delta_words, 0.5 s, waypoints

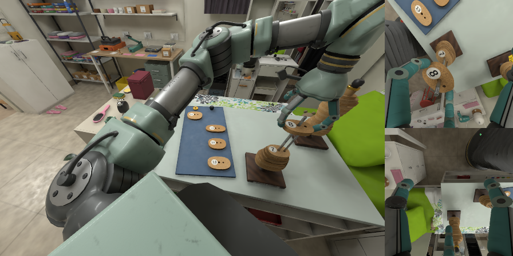R 568 111 -11, 0 100 0, -73 0 68, 142, tips 0 -82 147, 71 41 147, -71 41 147. L 316 262 295, 0 100 -4, 21 4 98, 125, tips 0 112 126, 44 -23 146, -44 -23 147. Base. Head 43 45. Camera 541, 0 71 71, 100 0 0

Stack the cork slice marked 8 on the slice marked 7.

R right 0 tipaway 0 L down 64 tipnear 16 tipleft 3 close 14t500500500i476502496m525503496
